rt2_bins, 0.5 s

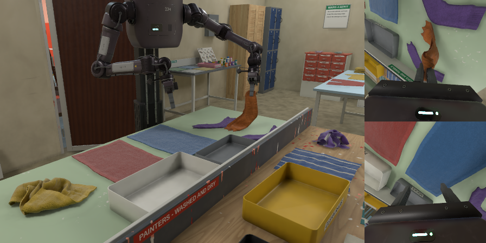R 373 -62 201, 33 5 -94, -86 43 -27, 80. L 364 463 198, 33 -32 -89, -53 71 -46, 7. Base. Camera 1564 -671 562, -83 46 -31, 49 87 0

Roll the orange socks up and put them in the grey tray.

0 129 133 128 108 107 189 70 141 103 165 115 113 130 242 128 128 128
